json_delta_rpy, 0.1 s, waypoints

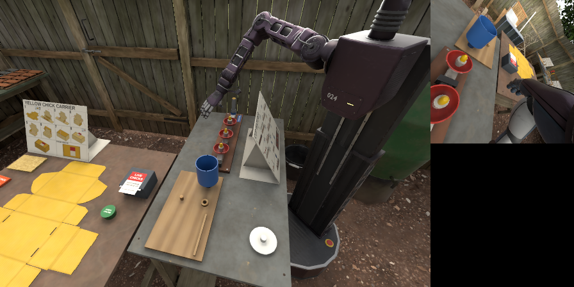R 312 -502 204, 3 -24 -97, 96 28 -4, 81, tips 12 -24 95, 18 104 95, 3 104 96, -10 105 92, -24 101 75. Base. Camera 765 279 758, -38 -66 -65, -85 52 -3

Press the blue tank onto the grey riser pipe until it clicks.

{"arm": {"position": {"x": 57.0, "y": 35.4, "z": 0.0}, "rotation": {"roll": 0.6, "pitch": -0.3, "yaw": -0.2}, "thumb": {"thumb_x": 0.0, "thumb_y": -0.7, "thumb_z": -0.5}, "index": {"index_x": 0.0, "index_y": 0.5, "index_z": -0.1}, "middle": {"middle_x": 0.2, "middle_y": 0.2, "middle_z": -0.5}, "ring": {"ring_x": 0.0, "ring_y": -0.1, "ring_z": 0.1}, "little": {"little_x": 0.2, "little_y": -0.1, "little_z": 0.1}}}
